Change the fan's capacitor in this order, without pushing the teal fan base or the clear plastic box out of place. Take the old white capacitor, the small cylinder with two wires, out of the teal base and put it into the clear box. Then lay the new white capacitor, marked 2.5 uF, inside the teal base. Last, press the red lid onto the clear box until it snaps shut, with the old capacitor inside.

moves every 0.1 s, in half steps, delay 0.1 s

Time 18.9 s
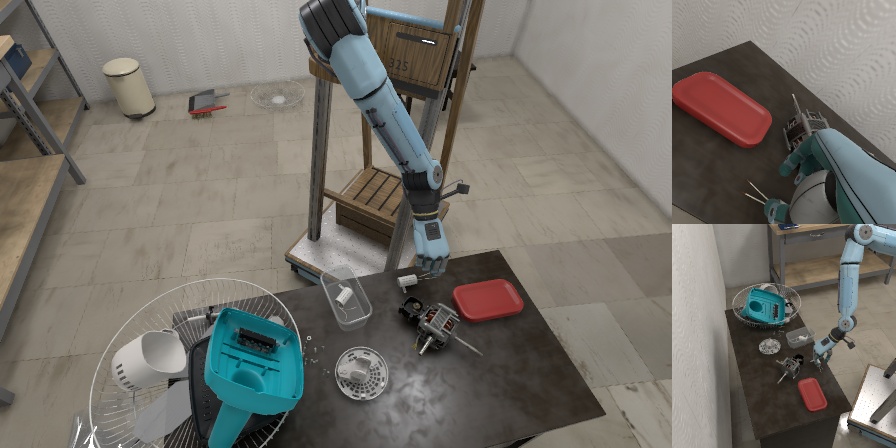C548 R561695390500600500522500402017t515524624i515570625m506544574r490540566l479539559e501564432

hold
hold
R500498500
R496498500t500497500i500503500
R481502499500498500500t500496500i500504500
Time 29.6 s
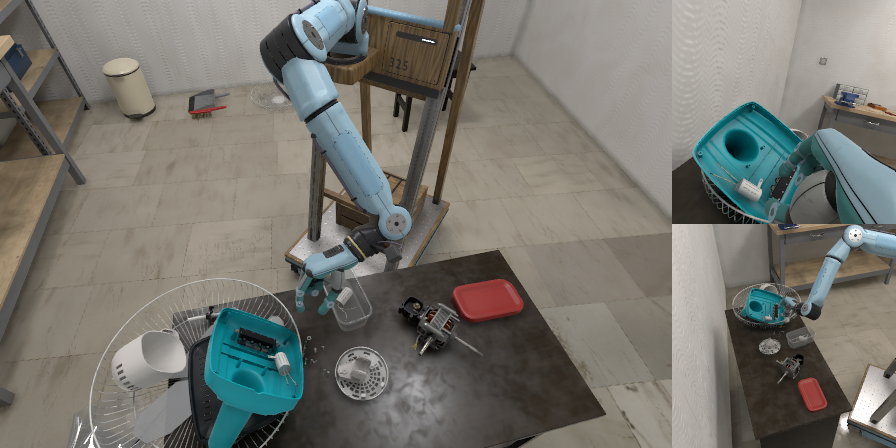C548 R494668347473581447410459483016t515525624i515569625m506543573r490540565l478539558e483575431

R626498535522448504500r500500501
R626500535524448505500l500500501
R626498533523446507500l500500501e526470504
R626498533522446504500
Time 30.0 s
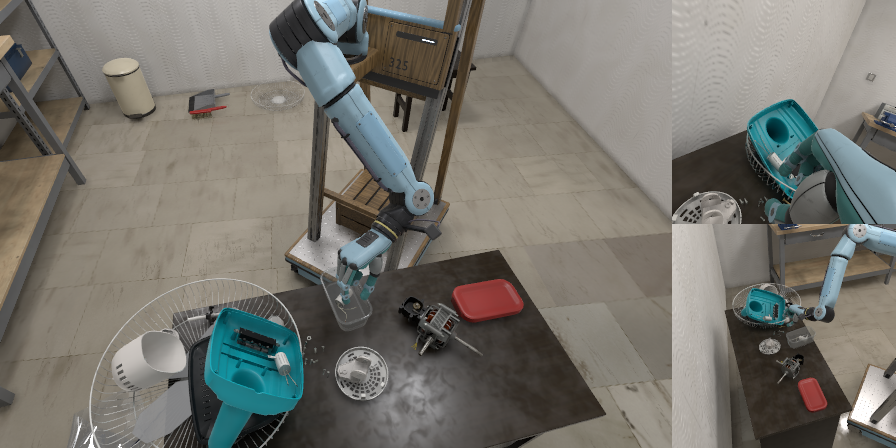C548 R517668353487587453422461451017t515525624i515569625m506543574r490540566l479539559e488568432

R625498533522448504500
R626498533522448504500
R629498532522448504500
R627498531522446504500
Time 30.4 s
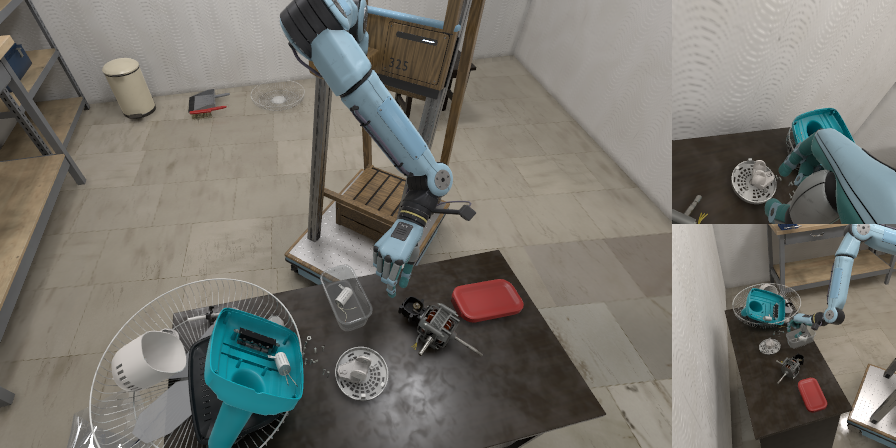C548 R539669359498592462443468425017t515525624i515569625m506543574r490540566l479539560e494564433

R627498531524446505500e532488501
R625498531524448505500
R627498531522448504500
R627498531522448504500
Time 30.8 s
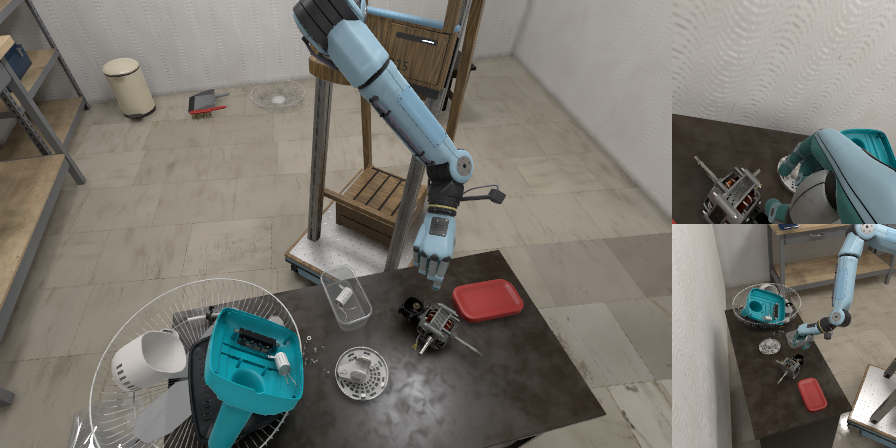C548 R562669364504597476471478407017t515525624i515569625m506543574r490540566l479539560e500562433

R629498532522446504500
R627498531522446504500
R625506531522448504500e553510497
R618516528520452503500e554524493
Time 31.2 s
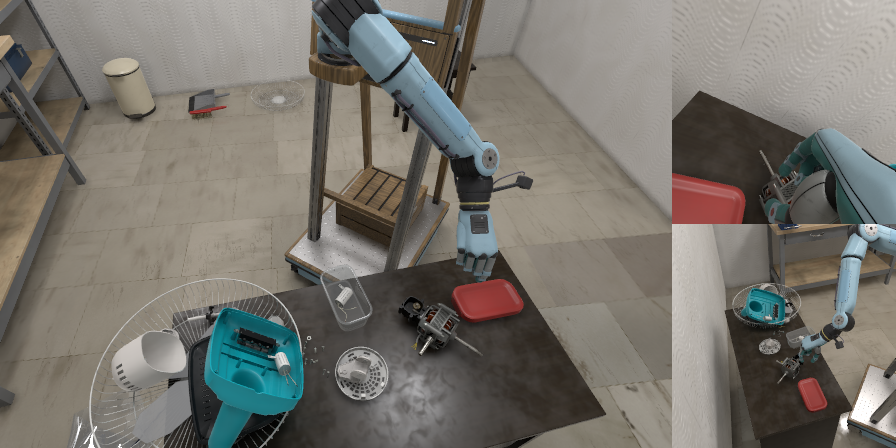C548 R584670370507599491503491400017t515525624i515569625m506543574r490540566l479539560e509561433

R596544524516462504500e548548486
R566572517510474502500e542562484
R534590511506486500500e528570483
R511590504e517572483
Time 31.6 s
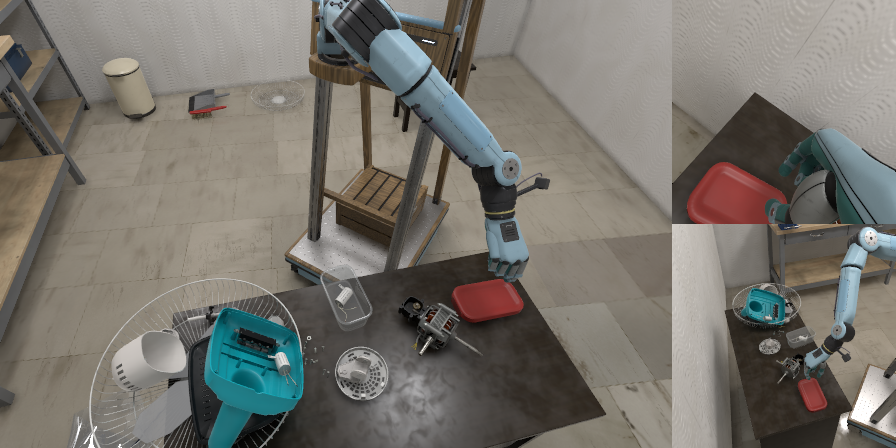C548 R597681374505600500521499402017t515525624i515569625m506543574r490540566l479539560e517570430

R503572503
R497552501
R499528502
hold
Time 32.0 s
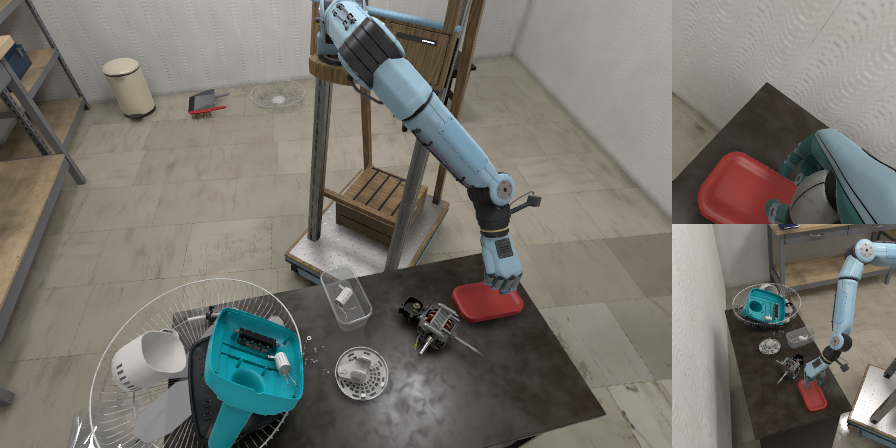C548 R598691374506600501522500402017t515525624i515569625m506543574r490540566l479539560e519579429

hold
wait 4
R497496501
hold
hold
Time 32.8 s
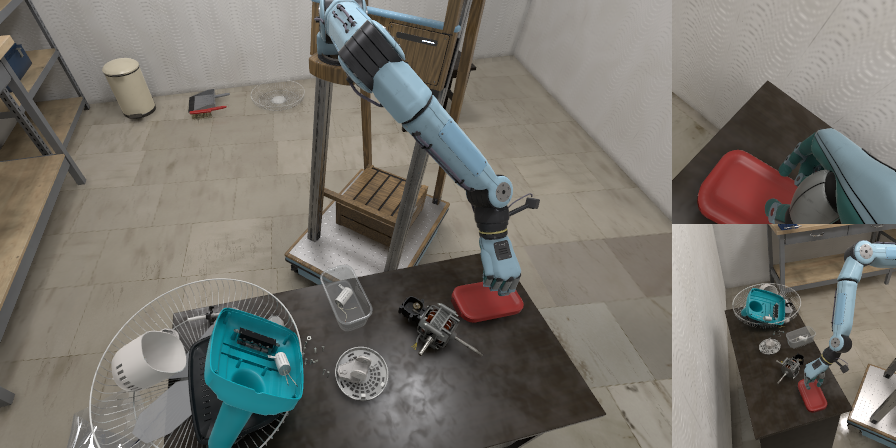C548 R598692374506600501522499402017t515525624i515569625m506543574r490540566l479539560e518579429

hold
Ri500501500
Rt500493502i499510501m500501505r500500501
Rt498473501i500526498m499513524r499501515l500499504
Rt499457495i501543491m497546540r496523541l499506529
Rt500450482i502548482m498577529r494564545l494539545
